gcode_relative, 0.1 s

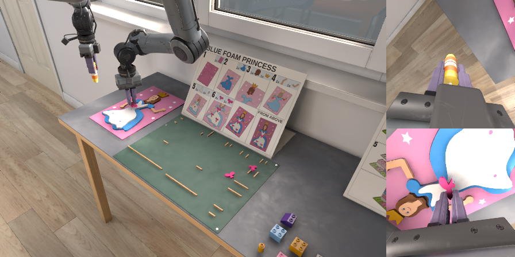R 241 7 752, 0 0 -100, -73 68 0, 11. L 310 233 829, 0 0 -100, -94 -34 0, 26. Base. Camera -641 -607 1391, 75 28 -60, 36 -93 0

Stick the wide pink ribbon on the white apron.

T1 G91 G1 X0.2 Y-0.1 Z-3.3 A-0.1 B0.1 C-0.3 S9.1
T2 G91 G1 X0.0 Y0.0 Z0.0 A0.0 B0.0 C0.0 S15.0
